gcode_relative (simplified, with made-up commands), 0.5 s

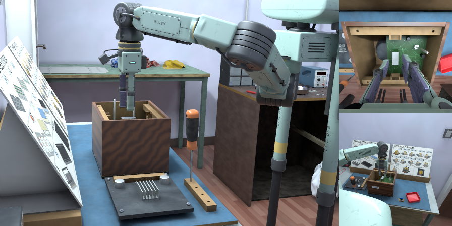R 684 -16 189, 0 0 -100, 4 -100 0, 33. Base. Camera 869 1120 441, -25 -94 -24, -97 25 4

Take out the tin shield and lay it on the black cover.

G91 G1 X0.1 Y-0.5 Z-16.0
